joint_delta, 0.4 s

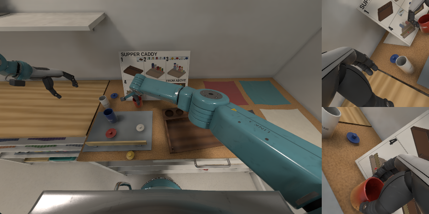R joints 77 -16 -88 42 46 -52 44, 583 149 866, 0 1 -100, 90 43 0, 49, tips 15 14 124, 21 77 125, 4 79 125. L joints 64 75 -51 88 93 -61 -18, 524 451 1002, 0 -1 -100, -91 42 0, 70, tips 15 -4 125, 21 -90 126, 4 -89 125. Torso joints 308. Base. Head 0 52. Camera 143 0 1357, 62 0 -79, 0 -100 0

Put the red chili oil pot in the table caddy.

R539610514693503411557485t500513499i500492499m500495499 L500500500500500500500501t500500500i500500500 B500500500 E499500
